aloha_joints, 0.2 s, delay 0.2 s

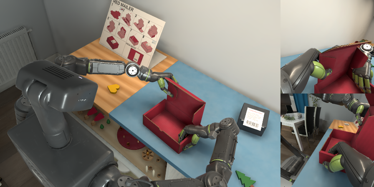R joints 60 29 -60 55 114 -95 -58, 465 -145 892, -52 14 -84, 5 99 13, 3, tips 15 35 124, 20 53 125, 4 53 124, -13 51 122, -28 51 109. L joints 77 37 -87 83 110 -18 18, 600 17 1011, -4 -76 -65, -93 26 -25, 8, tips 15 -32 124, 21 -56 125, 4 -54 125, -13 -51 122, -27 -52 109. Torso joints 438. Base. Camera -141 -454 1893, 51 47 -72, 68 -74 0
[1.339, 0.648, -1.516, 1.441, 1.924, -0.317, 0.319, 0.08, 0.015, -0.032, 0.124, 0.021, -0.056, 0.125, 0.004, -0.054, 0.125, -0.013, -0.051, 0.122, -0.027, -0.052, 0.109, 1.049, 0.508, -1.041, 0.959, 1.988, -1.653, -1.006, 0.04, 0.015, 0.035, 0.124, 0.020, 0.053, 0.125, 0.004, 0.053, 0.124, -0.013, 0.051, 0.122, -0.028, 0.051, 0.109, 0.438, 0.000, 0.000, 0.000]

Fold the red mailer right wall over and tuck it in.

[1.338, 0.658, -1.515, 1.452, 1.923, -0.319, 0.318, 0.08, 0.015, -0.033, 0.124, 0.021, -0.055, 0.126, 0.004, -0.055, 0.125, -0.013, -0.051, 0.122, -0.027, -0.053, 0.109, 1.043, 0.498, -1.048, 0.931, 1.990, -1.668, -0.995, 0.00, 0.016, 0.043, 0.121, 0.020, 0.048, 0.123, 0.004, 0.051, 0.123, -0.013, 0.050, 0.121, -0.027, 0.051, 0.109, 0.438, 0.000, 0.000, 0.000]
